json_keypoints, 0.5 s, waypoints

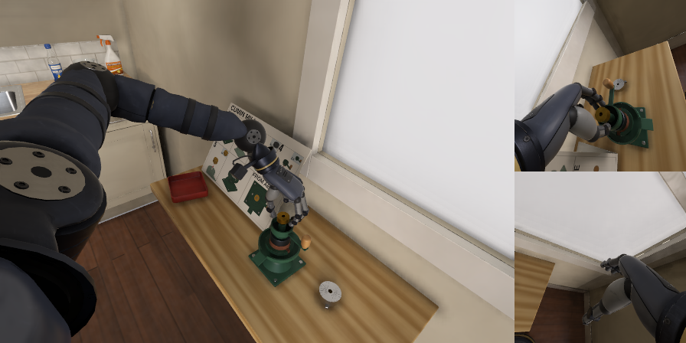R 546 18 549, 0 0 -100, 100 0 0, 96, tips 15 -12 123, 21 106 124, 4 106 125, -13 107 122, -28 104 102. L 441 432 179, -1 0 -100, -75 66 1, 36, tips 15 -22 124, 24 -72 125, 6 -72 125, -10 -40 65, -22 -38 59. Camera 195 12 661, 30 75 -59, 94 -34 5
{"right": {"points": [546.1, 17.6, 668.9, 488.2, 17.5, 548.9, 604.2, 17.5, 548.9], "thumb": [14.9, -12.0, 123.1], "index": [21.1, 105.6, 124.2], "middle": [3.9, 106.3, 125.3], "ring": [-12.6, 106.7, 121.6], "little": [-28.2, 104.3, 102.2]}, "left": {"points": [441.4, 431.2, 299.3, 419.8, 450.0, 179.5, 461.5, 413.3, 179.1], "thumb": [15.0, -21.7, 124.1], "index": [23.8, -72.0, 125.2], "middle": [6.3, -72.3, 125.2], "ring": [-10.0, -39.5, 65.4], "little": [-21.5, -38.4, 59.1]}}

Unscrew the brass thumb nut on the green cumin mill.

{"right": {"points": [546.4, 17.4, 668.8, 488.4, 17.3, 548.8, 604.4, 17.4, 548.8]}, "left": {"points": [441.1, 430.4, 300.0, 444.8, 458.0, 180.1, 437.8, 403.4, 180.0], "thumb": [15.1, -21.7, 124.1], "index": [23.8, -71.4, 125.2], "middle": [6.2, -72.4, 125.1], "ring": [-10.0, -39.6, 65.6], "little": [-21.2, -38.4, 59.3]}}
